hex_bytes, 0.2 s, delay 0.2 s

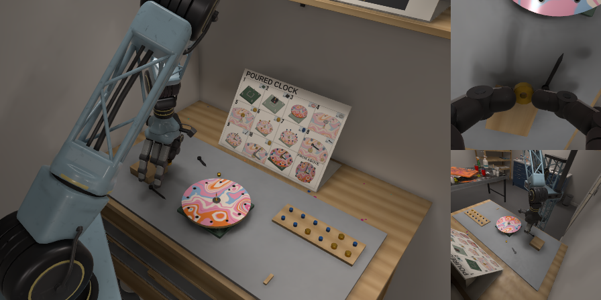R -165 807 1025, 0 100 0, -44 0 -90, 16, tips 0 -23 159, 30 102 174, 0 16 161, -30 96 176. Camera 1778, 1 59 80, 100 -2 0

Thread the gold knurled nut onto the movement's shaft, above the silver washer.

A4F8A380080281270EFD78008008008007D9813800800800800800800
